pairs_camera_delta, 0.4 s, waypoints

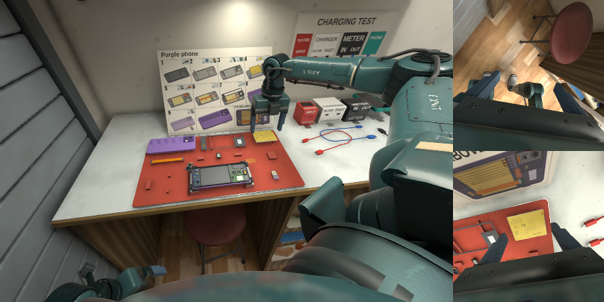R 142 -82 656, 0 75 66, 99 -10 10, 89. L -219 369 491, 24 48 84, 72 -67 18, 110. Base. Head -37 42. Camera 1291, 0 -75 -67

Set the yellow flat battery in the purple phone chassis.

R: position x=-1 y=+19 z=+21 rotation rx=+0.1 ry=-0.3 rz=-0.3 | L: position x=+0 y=+0 z=+0 | base forward=+0 left=+0 turn_left=+0.0 | head pan=+0.1 tilt=+0.0
